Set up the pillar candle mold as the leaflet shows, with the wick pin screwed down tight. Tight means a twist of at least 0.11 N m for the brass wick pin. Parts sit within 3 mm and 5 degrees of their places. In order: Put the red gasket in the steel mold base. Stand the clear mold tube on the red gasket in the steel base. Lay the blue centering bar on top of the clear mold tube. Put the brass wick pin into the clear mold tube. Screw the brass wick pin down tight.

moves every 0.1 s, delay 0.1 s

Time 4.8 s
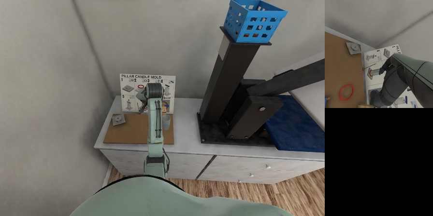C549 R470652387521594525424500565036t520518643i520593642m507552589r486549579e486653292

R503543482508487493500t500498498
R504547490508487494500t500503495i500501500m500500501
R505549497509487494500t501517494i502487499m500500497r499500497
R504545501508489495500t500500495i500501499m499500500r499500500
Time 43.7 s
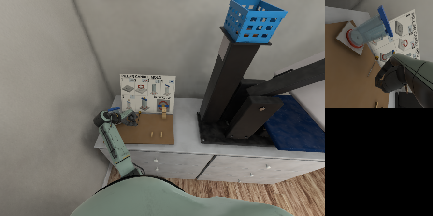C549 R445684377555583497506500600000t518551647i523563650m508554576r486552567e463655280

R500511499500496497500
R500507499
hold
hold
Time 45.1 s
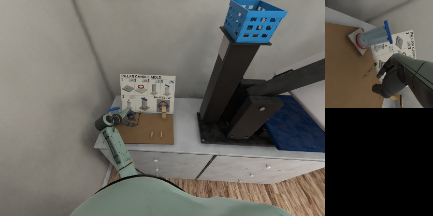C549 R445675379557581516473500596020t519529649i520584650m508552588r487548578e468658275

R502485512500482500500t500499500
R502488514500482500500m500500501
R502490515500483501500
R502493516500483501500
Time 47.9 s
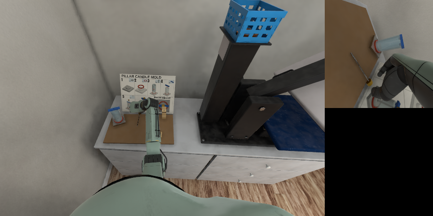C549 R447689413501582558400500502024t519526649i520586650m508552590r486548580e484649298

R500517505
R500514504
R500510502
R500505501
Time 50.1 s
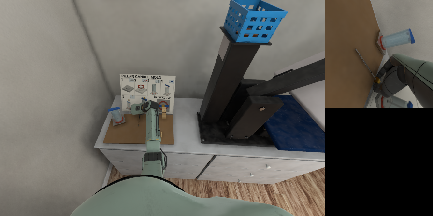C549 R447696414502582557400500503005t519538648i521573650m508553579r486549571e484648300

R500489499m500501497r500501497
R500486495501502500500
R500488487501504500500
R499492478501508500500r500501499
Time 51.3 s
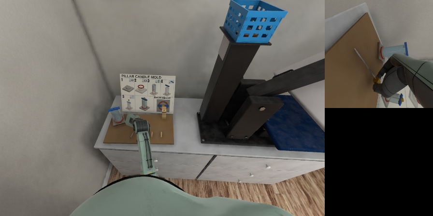C549 R448690385524577559407500538006t519538648i521573650m508554576r486551567e484664262

R500502498500501499500
hold
hold
hold
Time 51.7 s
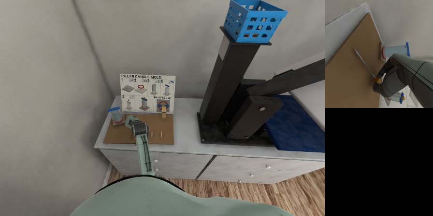C549 R448691384525577559408500539006t519538648i521573650m508554576r486551567e484664262

hold
R500503500
R500506500
R500505500
R500503500
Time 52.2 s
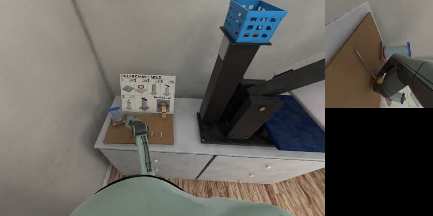C549 R448693384525577559408500539006t519538648i521573650m508554576r486551567e484664261

hold
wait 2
Rt501508498i501492498
Rt499500500i500499500
R500499500t500499500i500501500
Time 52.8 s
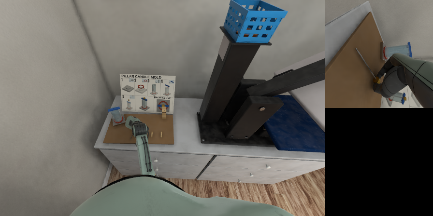C549 R448693384525577559408500539007t519538648i521574650m508554576r486551567e484664261

R500498500499500501500
R500492501497500502500t501500500i500500499
R500487501494500503500t500499500i500501500
R500485502490500504500t500495500i499505500m500500501r500500501
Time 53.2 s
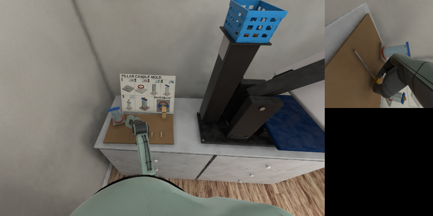C549 R448690384523580555408500539009t520536648i521575650m508554576r486551567e484663264

R501484503486500506500t500491500i499510500m500500502r500498506
R502485503484500507500t500492500i499509500m500499508r500497508
R502486503483500507500t500495500m500500507r500498508
R502486504483500507500m499500507r500499506
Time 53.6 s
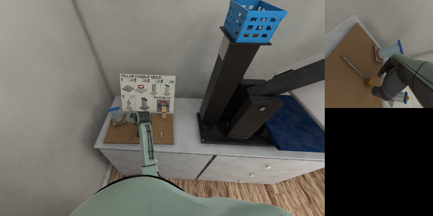C549 R448684385515592536408500539023t519527648i520585650m508553583r487548575e483659277

R502486504483500507500m499500506r500500504
R501487504483500507500m500499504
R502488505483501507500m500500503r500500501
R502488505483501507500
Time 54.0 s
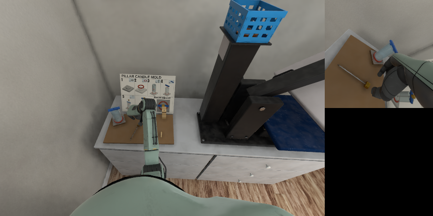C549 R448679385505599511408500539023t519527648i520586650m508552588r486548579e484653292

R503488505483500507500
R503489506483500508500
R504491508484500508500
R504499509484500507500
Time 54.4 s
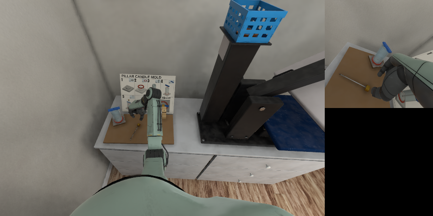C549 R449674387494599486408500539024t519527648i520586650m508552589r487548579e486644306

R504507508484500507500
R502511505486500506500
R501512503489500505500
R501511501493501503500
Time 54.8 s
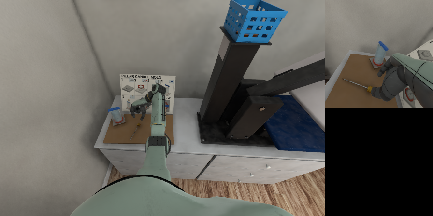C549 R450678388485592464408500539024t519527648i520586650m508552589r487548579e488635316

R500509499497501502500
R499505499499500501500
hold
hold
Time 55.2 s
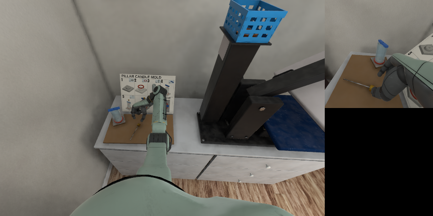C549 R449681388483591461408500539024t519527648i520586650m508552589r487548579e489634317

R500500500
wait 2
R501509497
R501518493500500499500
R500522492
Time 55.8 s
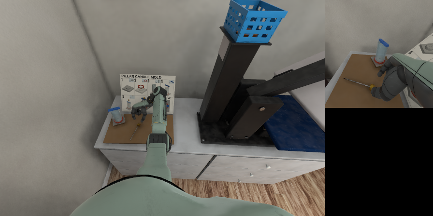C549 R450685387484591461408500539024t519527648i520586650m508552589r487548579e489635316

R500522494
R500518495
R499512497
R499506499
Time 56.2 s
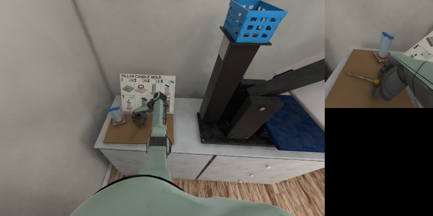C549 R450692385484591461408500539024t519527648i520586650m508552589r487548579e489637314

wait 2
R500500500t500501500i500499500
R500501500t500505500i500495500
Rt500508500i500492500
Rt500511500i501490500
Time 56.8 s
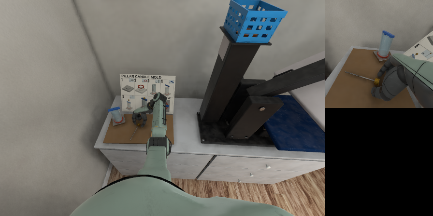C549 R450693385484591461408501539020t520529649i520583650m508552589r487548579e489637314

Rt499511500i501489500
Rt499504500i500495500
Rt500505498i501494498m500500499r500500499
R500499500t500512496i502488496m500500496r500500496
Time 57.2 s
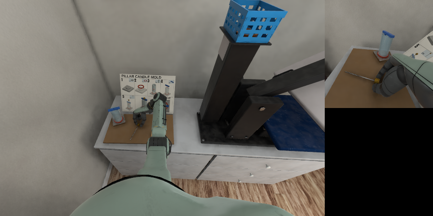C549 R450693385484591461408501539008t520537649i521575650m508553589r487548579e489637314

R500491499502500500500t501514496i502487496
R499480499504500499500t500508498i501493498m500500496r500500496
R497472499507501497500t501506498i501494498m500500496r500500497
R496468499510503495500t501508498i501492498m500500496r500500497
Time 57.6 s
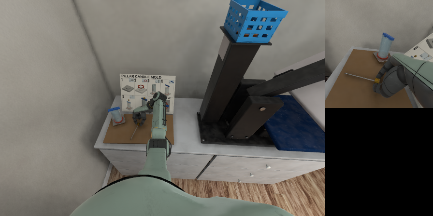C549 R449687385485593466408500539006t520538648i521573650m508553584r487548574e488641310

R495467499512503494500t501510497i501490497m500500496r500501497
R493464499513503494500t502512497i502489497m500500496r500501497
R490463499514503493500t502515496i502486496r500501497
R489464499514504492500i503485495m500500497r500501497
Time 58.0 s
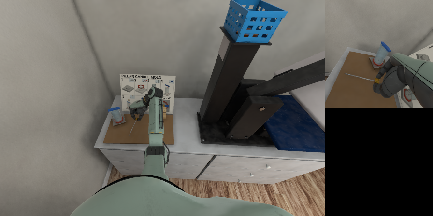C549 R447672385493599485410500544006t520538648i521573650m508553579r487549571e485646303

R487466499514504492500t502516495i503483494m500501497r500501498
R487468500515503492500r500502499
R486469501515503492500t502517495r500502499
R485471500514504491500
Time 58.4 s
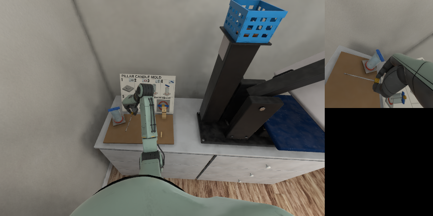C549 R442657386505600509413500549006t520538648i522573650m508554576r486551568e479648300

R484472500514504491500
R483472501514504491500
R482473501514504490500
R481473502515503490500
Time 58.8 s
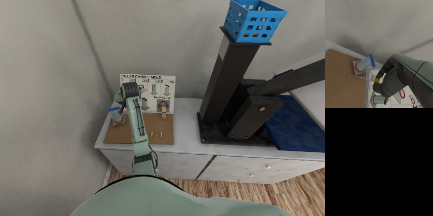C549 R436645387519594529416500555006t520538648i522573650m508554576r486552567e470648298

R480474502515503490500
R479475502514504490500
R477475503514504489500
R475475504514504489500
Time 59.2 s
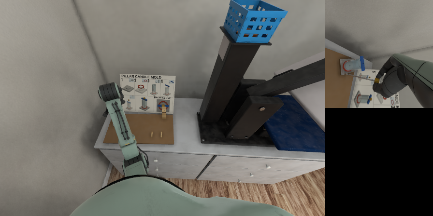C549 R427633389534581547420500560006t520538648i522573650m508554576r486552567e460646296

R473476504513504489500
R472478505513504489500
R472484506512503490500
R473492505510502492500
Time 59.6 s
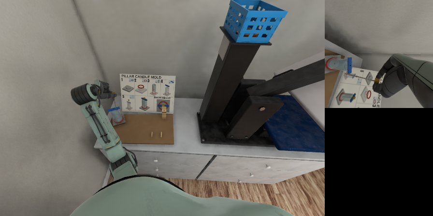C549 R416622392550564559424500565006t520538648i522573650m508554576r486552567e449643293

R478502504509502493500
R484514503508501493500
R490519502506501495500
R496517501
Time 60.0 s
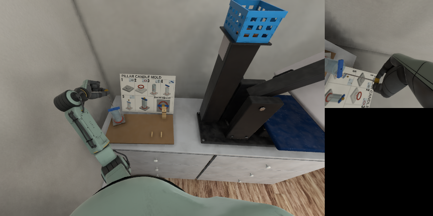C549 R408624393558551564426500567006t520538648i522573650m508554576r486552567e446644289

R499512500502500499500
Rt503517495i502484495
Rt503514496i501487496
Rt502509498i500492498
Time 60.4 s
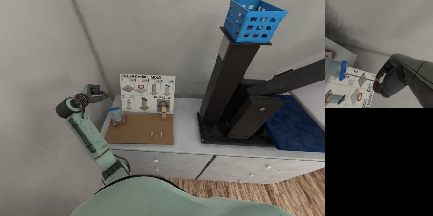C549 R407628394559548565426499567006t521539648i521573650m508554576r486552567e446645287

Rt502506498i501493498
R501500500t501507499
hold
Rt500507498
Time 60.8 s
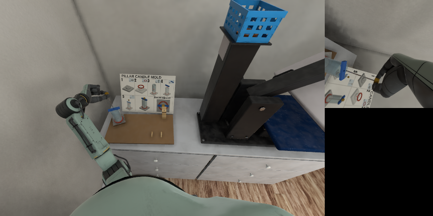C549 R407628394559548565426499567007t522538649i521573650m508554576r486552567e447645287

hold
R501501500499500500500
R503502501498500501500
R503502501
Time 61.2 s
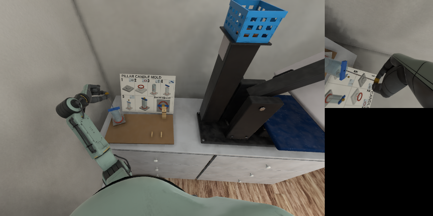C549 R408628394559549565426500567007t522538648i521573650m508554576r486552567e447645287

hold
hold
hold
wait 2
R500500501t499507498
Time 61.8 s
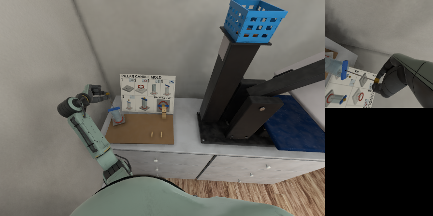C549 R408629394558550564426500567007t522538648i521573650m508554576r486552567e447646287

R499501501
R499502500
R500503500
R500503500
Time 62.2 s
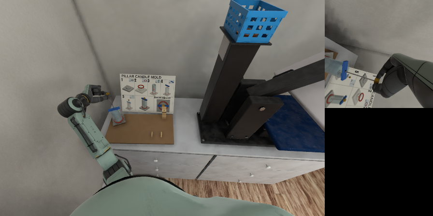C549 R408629394558550564426500567007t521538648i521573650m508554576r486552567e447646287

R500503500
R500504500
R500505500t500508498i501492498
R500506500t501510498i501490497
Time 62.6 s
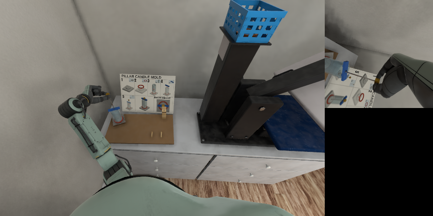C549 R408630394558550564426500567007t519538648i521574650m508554576r486552567e447646287

Rt503512497i502488496
R500499500t504514496i502485495
hold
hold
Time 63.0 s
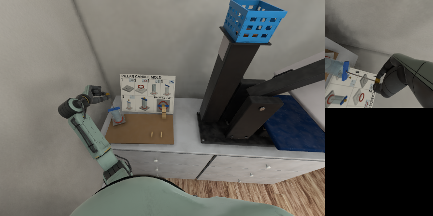C549 R408630394558550564426500567006t520538648i521573650m508554576r486552567e447646287

hold
hold
hold
R500495500t502508498i501491497
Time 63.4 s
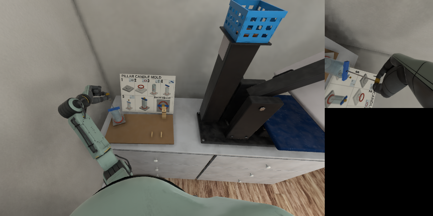C549 R408630394558550564426500567006t520538648i521573650m508554576r486552567e447646287

R501491500t502506499i501493498
R501491500
R500493500t501507498
hold
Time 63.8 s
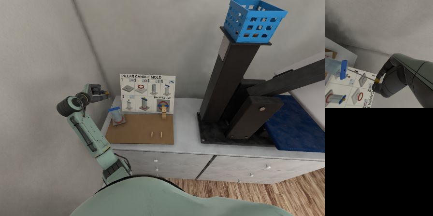C549 R408627394558550564426500567007t521537649i521573650m508554576r486552567e446645288

R500498500
R500499500
hold
hold
R499500500498500498500
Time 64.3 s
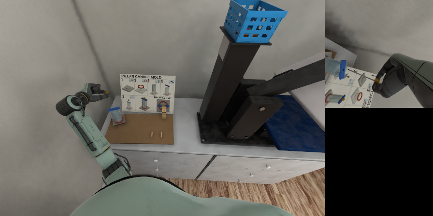C549 R408627394558550564426500567007t521537648i521573650m508554576r486552567e446645288

R499501501496500495500
R499505501497500496500t500508498i501492498
R499508500i501493498
R500505500
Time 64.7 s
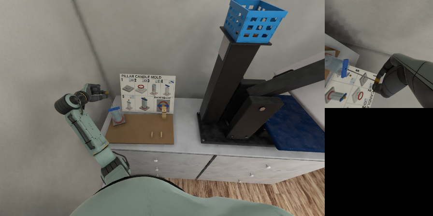C549 R408629394561549562426506567007t521538648i521573650m508554576r486552567e445644289

hold
hold
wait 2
R500501499
R500502499
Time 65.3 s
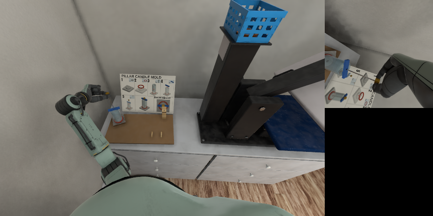C549 R408629394561549562426506567007t521538648i521573650m508554576r486552567e445644289

R500503500
R501503500
R501504500
R500503500
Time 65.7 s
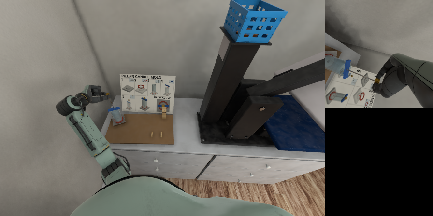C549 R408631394561549562426506567007t521538648i521573650m508554576r486552567e446644288

R500503500
R500503499
R500503499
R500501500
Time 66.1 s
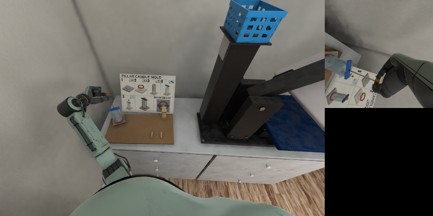C549 R408632394561549562426506567007t521538648i521573650m508554576r486552567e446645288

hold
hold
R500510500
R500521500
R500530500
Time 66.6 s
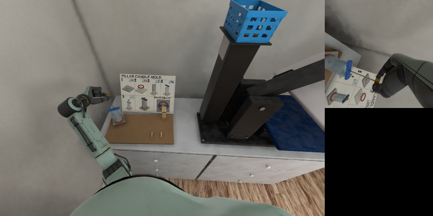C549 R408635394561549562426506567007t521538648i521573650m508554576r486552567e448646287

R499534499501500501500
R499535499
R500533499
R500525500
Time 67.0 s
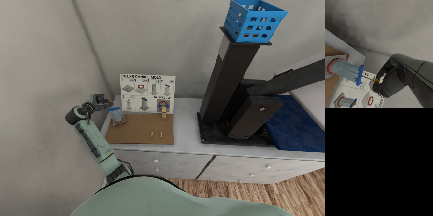C549 R408650394560549562426505567007t521538648i521573650m508554576r486552567e452650282

R500516500t500507499
R500507500t500508498i501492498
Rt500507498
hold
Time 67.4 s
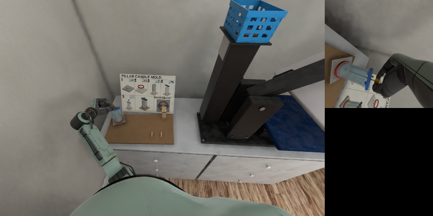C549 R408656394560549563426505567007t520538648i521573650m508554576r486552567e453651281

hold
hold
R501503500
R501506500
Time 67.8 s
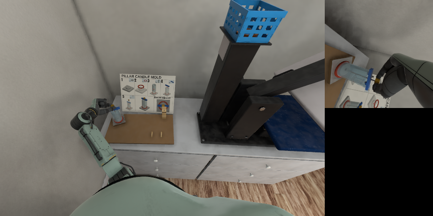C549 R408656394560549563426505567007t520537648i521573650m508554576r486552567e453651281

R500506500
R500504500
R500503500
R500503500
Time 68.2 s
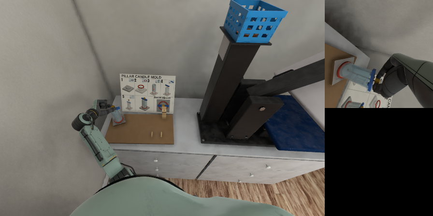C549 R408659394560549563426505567007t520537648i521573650m508554576r486552567e453652281

R500503500
R500502500
hold
Rt501509498i501491497
Rt502511498i502489497
Rt502513497i502487496
Rt501510497i501490497
Rt500503499i500497499
Rt500499500i500501500
Rt500499500
Rt500499500i500501500
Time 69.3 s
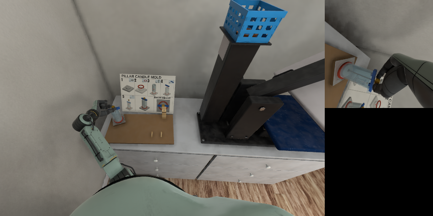C549 R408659394560549563426505567009t520536649i521575650m508554576r486552567e453652280

Rt500499500
Rt500497500i499503500
Rt500493500i499507500m500499503r500498503
Rt500490500i499510500m500497505r500497507
Ri499508500m500499509r500497508
